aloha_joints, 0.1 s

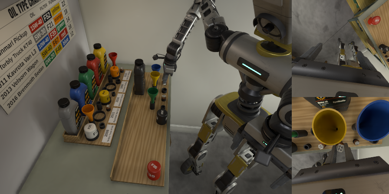R joints 66 125 -115 138 -127 44 57, 144 -438 96, 15 -8 -99, -50 -86 0, 24. L joints 107 59 -82 124 -69 104 -112, 333 216 354, 0 0 -100, 0 -100 0, 110. Torso joints 482. Base. Camera 690 278 812, -36 -62 -69, -86 50 0
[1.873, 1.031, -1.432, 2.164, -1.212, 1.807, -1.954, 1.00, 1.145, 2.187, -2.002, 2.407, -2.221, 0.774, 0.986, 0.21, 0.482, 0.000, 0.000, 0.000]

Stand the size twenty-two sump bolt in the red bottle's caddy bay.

[1.874, 1.031, -1.431, 2.163, -1.210, 1.808, -1.955, 1.00, 1.062, 2.328, -1.777, 2.432, -1.935, 0.790, 0.718, 0.00, 0.481, 0.000, 0.000, 0.000]
